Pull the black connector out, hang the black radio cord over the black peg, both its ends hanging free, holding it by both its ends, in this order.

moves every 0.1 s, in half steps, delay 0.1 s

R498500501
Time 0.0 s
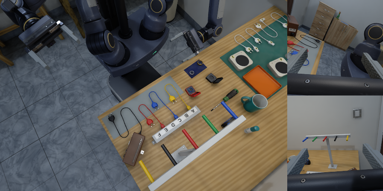C569 R434605326573507432432505427110e422603437 L534679380415507448449463578110e574605444

B500502495
B499506481
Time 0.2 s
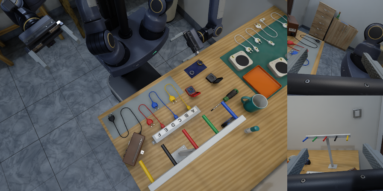C569 R434605326573507432432504427110e422603437 L535679379415507448449463578110e574605444

L498498501 B498512464
B498518448
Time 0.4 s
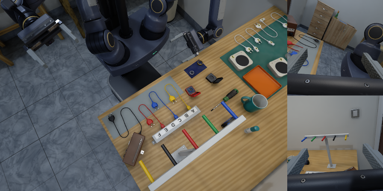C569 R431605328570507429429505430110e423603439 L534679378413507451452463580110e575605442

B498521439
B498522435
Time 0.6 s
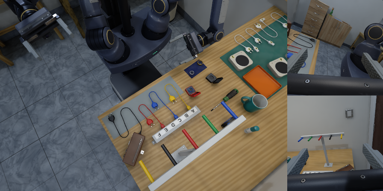C569 R426605335564507424424505436110e426603445 L532679376409507458459463583110e578605437

L500500500 B498521437
B498518447
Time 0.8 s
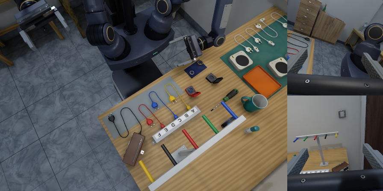C569 R420605343557507418418505443110e431603452 L530679374406507467467463587110e581605430

B499513463
B499507479
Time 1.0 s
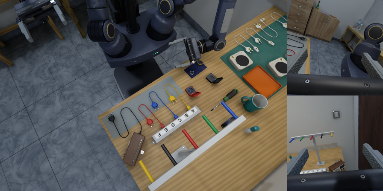C569 R417605348552507415415504448110e436603458 L529679373404507472472463589110e584605424

hold
hold
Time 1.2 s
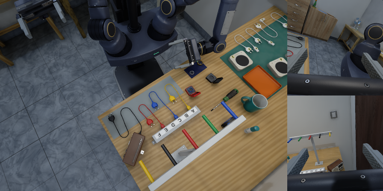C569 R416605351549507413413504451110e438603461 L528679372403507476475463590110e585605421

R497500500
hold
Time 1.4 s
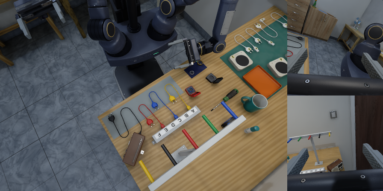C569 R415605351549507413413505451110e438603461 L527679372403507476475463590110e585605421

hold
hold
R498520487508502501500 L490506482503496493496
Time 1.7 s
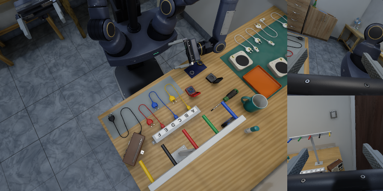C569 R415605351549507413413504451110e438603461 L528679372403507476475463590110e585605421

R498544470518502502495 L481512462505492487490
R500568451528502502500 L470518443509488481500
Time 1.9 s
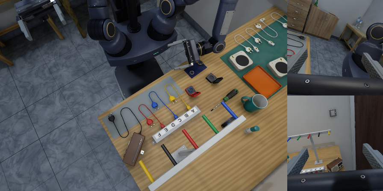C569 R415608349548511413412506452110e438602460 L526680369404510474472463589110e584605421

R500580444534504503492 L465522432511484478491
R500586444536504506500 L463524426512482475500
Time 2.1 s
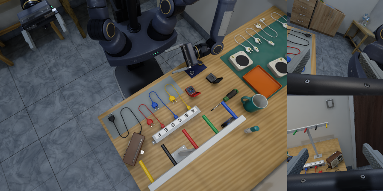C569 R416615344548520414412510454107e437599456 L523682363406518471466462586095e582604419

R503592444537504508496 L464524425511482473494
R505596448536504509500 L464524425511482473500
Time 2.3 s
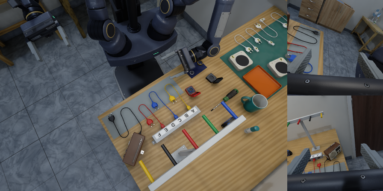C569 R416625338546533417411514456098e436595449 L519685355410527466457462582089e579603417

R506596452534504510496 L466524426511482473493
R506600457535502512500 L463524426511482473500
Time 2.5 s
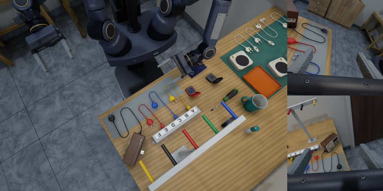C569 R416635332543545422410517460094e434591442 L516687347415537462449463578083e576602414

R509604460535502515496 L464524428511482473494
R514604464531500517500 L467524428512482475500
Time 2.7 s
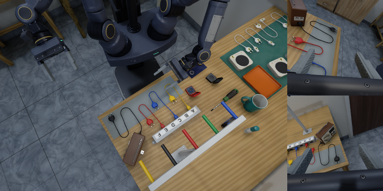C569 R417646327541557428409518462090e432588435 L512690339422546458441466573076e572601411

R517604469530498518496 L466524426512482472494
R521604471527496520500 L466524426512482472500
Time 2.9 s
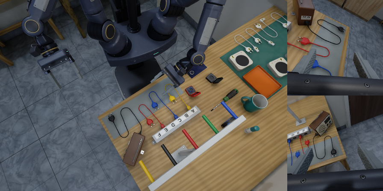C569 R419657323537567435408516464086e429586427 L508693332429555456434468568070e567601407

R523604474525494522495 L466524426511482473494
R528600478521492520500 L468524430512482475500
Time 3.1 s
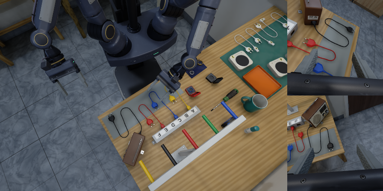C569 R421669320533575443408513464081e425585419 L504695323438564455426473562064e560600402

R537598479517490520495 L468522430511482473493
R546598482514486520500 L467522428511482473500
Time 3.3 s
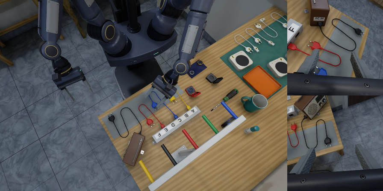C569 R424679317529582450408509462076e421585411 L501698316447571454421477556058e551600397

R551594486511484516495 L467524428511482473493
R556588490508482514500 L468528430511482473500
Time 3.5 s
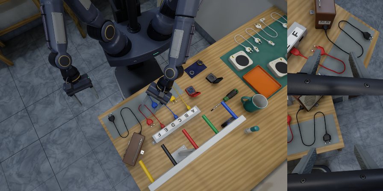C569 R429690315526586456410505457071e416586401 L497701308457577454415483550051e536601393

R561588489505482511500 L469536431511482473500
R553588485507486510500 L478550440510484476500
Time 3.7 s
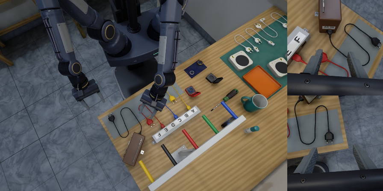C569 R435699314524588460413502451071e411589392 L494704300467583455411489544050e521605389

R542590480511490509500 L483562448508488480500
R527574483510494508500 L490558465504490485500
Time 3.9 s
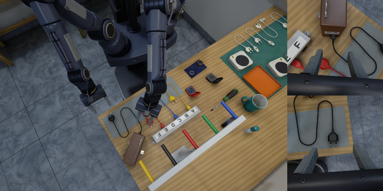C569 R440709312523590464415501447071e409593380 L491710294477587457408495539050e507612386

R514552488506498505500e533522433 L493544480503494490500
R504524495502500503500e525510466 L497522492
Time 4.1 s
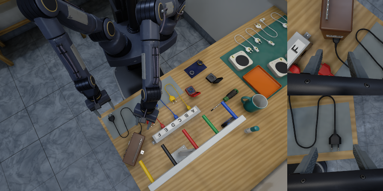C569 R443717309522592468416501445071e411596369 L490716290483589457407499536050e501620382

Re511504485
hold
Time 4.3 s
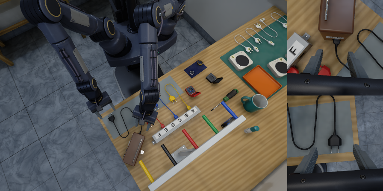C569 R443719309521593468416500445071e414597365 L490718289484589458407500536050e499623381

R500498503
hold
hold
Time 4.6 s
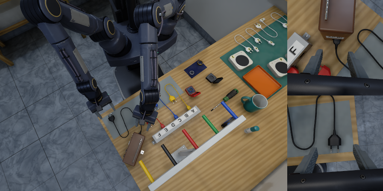C569 R443719309521593468416500445071e414597365 L490718290484589458407500536050e499623381

L502496503
R501496504
L501496504
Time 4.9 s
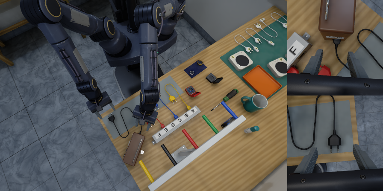C569 R443719309521593468416500445071e414597364 L490718290483589458407500536050e499623381

L501498504
hold
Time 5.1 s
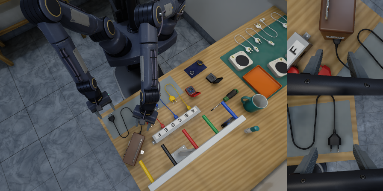C569 R443719309521593468416500445071e414597365 L490717290483589458407500536050e499623381

hold
R509520496501506502487 L494520492500498500490
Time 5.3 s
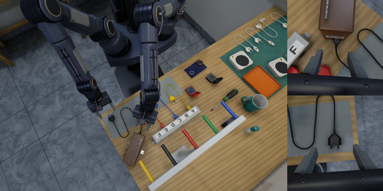C569 R443719309521593468416500445071e414597365 L490717290483589458407500536050e499623381

R515540490501512502485 L490540482499498498488
R516546484500510500500 L490546478
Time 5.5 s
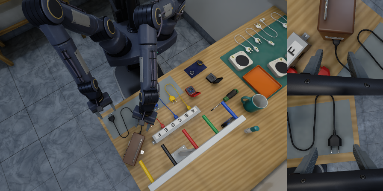C569 R444722308520593468415500448071e416598363 L489720289484589458406500535050e498624380

R511540488500506500500 L492536481
R508534490 L494532485
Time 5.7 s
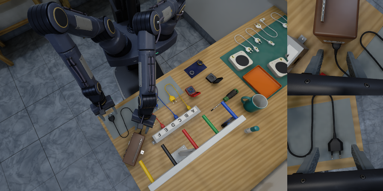C569 R445727306519593468413500451057e419601357 L488725286485589458406501535039e497629378

R507528493 L495528486
R504516495 L497516492
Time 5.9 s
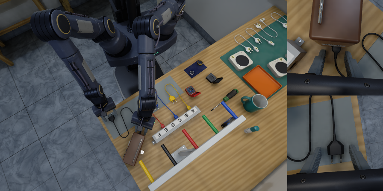C569 R446730305518593468413500451056e421603353 L487729284485589457406500535038e497633376

R503504500 L499504498
hold
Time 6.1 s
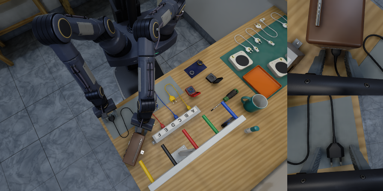C569 R446732305518593468413500451056e421605351 L487730283485589457406501535038e497636375

R502498503498500501460 L500498503500500500462
R501498502498500501460
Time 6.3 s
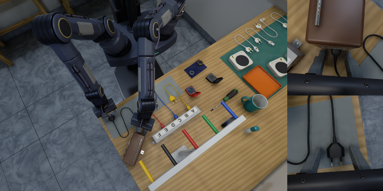C569 R446732305518593468413500451056e422605351 L487730283485589457406500535038e497636375

R501498502500500500460
hold
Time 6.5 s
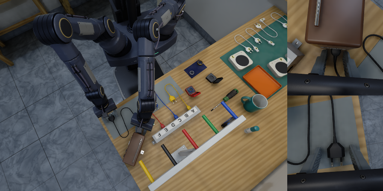C569 R447732305518593467413500451056e422605351 L487730283485589457406501535024e497636375

R501498502500500500460
R501498502500500500461
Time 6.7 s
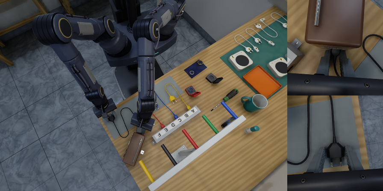C569 R446732305518593468413500451035e422605351 L487730283485589457406500535018e497636375

hold
hold
L502498503
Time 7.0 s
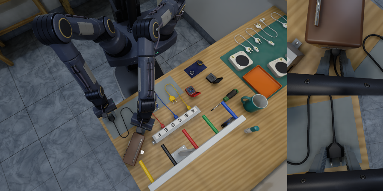C569 R446732305518593468413500451034e422605351 L487730283485589457406500535018e497636375

L506498513
L512498524
L515498536
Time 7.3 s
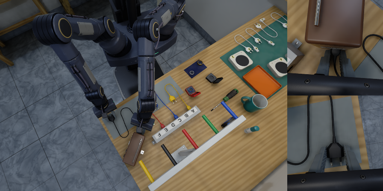C569 R446732305518593468413500451034e422605351 L487730283484589457406501535018e497635375

L517498542
L512498535
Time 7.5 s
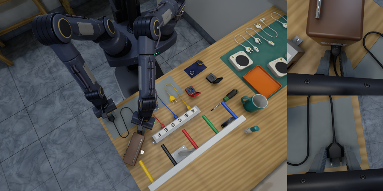C569 R446732304518593468413500451034e422605351 L488730286484589457406501535018e498632376

L508498526
L504500517
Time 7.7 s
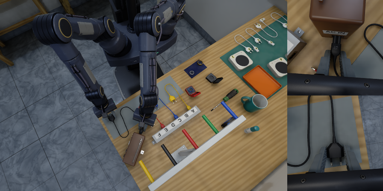C569 R447732305518593468413500451034e422605351 L490730290485589457406501535018e498630377

L503498508
hold
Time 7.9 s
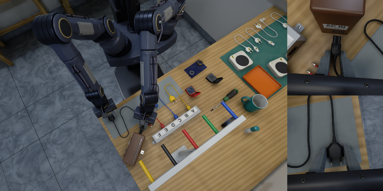C569 R446732305518593468413500451034e422605351 L490730292485589457406501535018e499628378

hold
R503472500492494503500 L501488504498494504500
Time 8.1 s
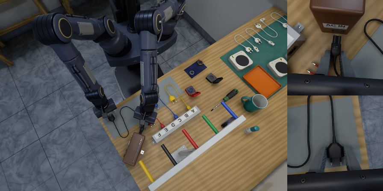C569 R446732305518593468413500451034e422605351 L490730292485589457406501535018e499628378

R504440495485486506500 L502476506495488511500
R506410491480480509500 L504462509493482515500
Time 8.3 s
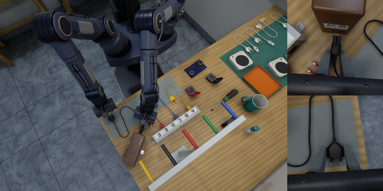C569 R447728304518592465414497449034e422604352 L490729292484589456405499532018e499627378

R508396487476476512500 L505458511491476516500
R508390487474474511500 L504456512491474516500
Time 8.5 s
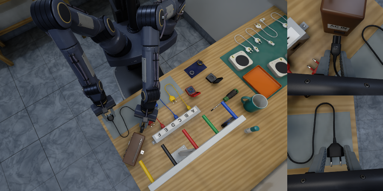C569 R447718303518590459419490443035e423598359 L491725293482586453403494525019e501624379

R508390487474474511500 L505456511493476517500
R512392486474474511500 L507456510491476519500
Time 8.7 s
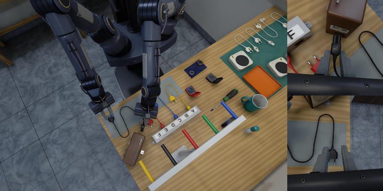C569 R448707301518586453425481437017e423593369 L491720294482584448402489517018e502619382

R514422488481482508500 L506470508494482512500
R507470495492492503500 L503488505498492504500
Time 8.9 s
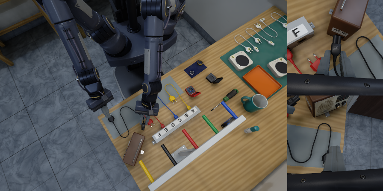C569 R449696300520582447432472432000e421589378 L492716295481581444402483508018e505615384

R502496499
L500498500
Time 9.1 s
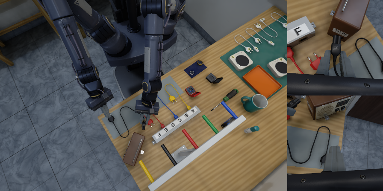C569 R450695299520582446434471431000e420588381 L492716295482581444402483507018e505614385

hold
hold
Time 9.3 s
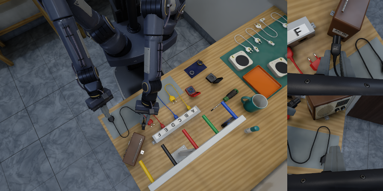C569 R450695299520582446434471431000e420588380 L492716295482581444402483507018e505614385

hold
R496520508505506497540
R493544515513512494540
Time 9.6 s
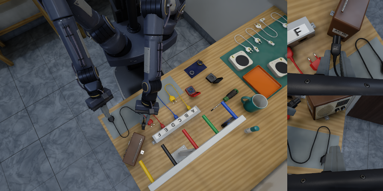C569 R450695299520582446434471431000e420588381 L492716295482581444402483507018e505614385

R488566521518516490540
R486576525521520488540
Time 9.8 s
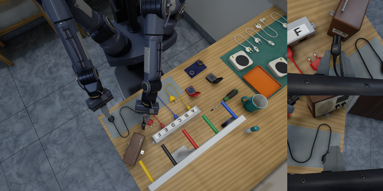C569 R449699300520583448430475433000e421589377 L492716295482581444402483507018e505614385

R482582527522522487540
R486580525522522487539
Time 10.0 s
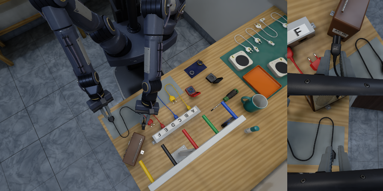C569 R447707303520586453425483437019e420592372 L492716295482581444402483507018e505614385

R488572518519518489500
R494560512513514491500
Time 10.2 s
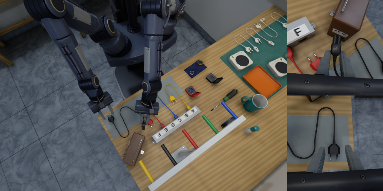C569 R445716305521589459419492442048e417596365 L492716295482581444402483507018e505614385

R500550503508508494500
R505540497
